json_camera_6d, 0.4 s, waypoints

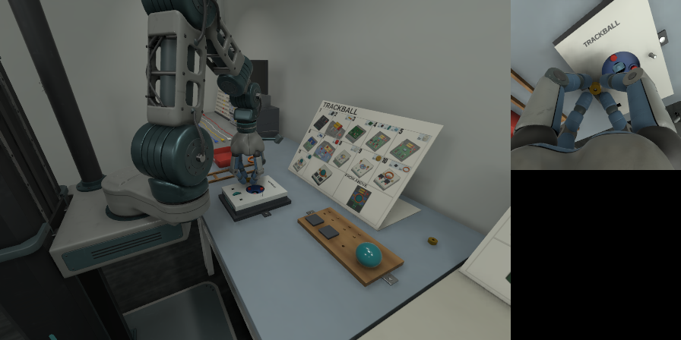R -22 24 760, 2 90 44, -78 29 -55, 24, tips 0 -21 157, 21 0 157, 0 22 157, -21 0 157. Base. Camera 1224, -2 -89 -45
{"arm": {"position": [-0.022, 0.024, 0.760], "rotation": [0.624, 0.333, -0.707, -0.781, 0.292, -0.553], "gripper": 0.024, "thumb": [0.000, -0.021, 0.157], "index": [0.021, 0.000, 0.157], "middle": [0.000, 0.022, 0.157], "ring": [-0.021, 0.000, 0.157]}, "base": [0.000, 0.000, 0.000]}

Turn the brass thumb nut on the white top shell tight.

{"arm": {"position": [-0.022, 0.024, 0.760], "rotation": [0.761, 0.271, -0.590, -0.649, 0.349, -0.676], "gripper": 0.022, "thumb": [0.000, -0.019, 0.157], "index": [0.019, 0.000, 0.157], "middle": [0.000, 0.019, 0.157], "ring": [-0.019, 0.000, 0.157]}, "base": [0.000, 0.000, 0.000]}
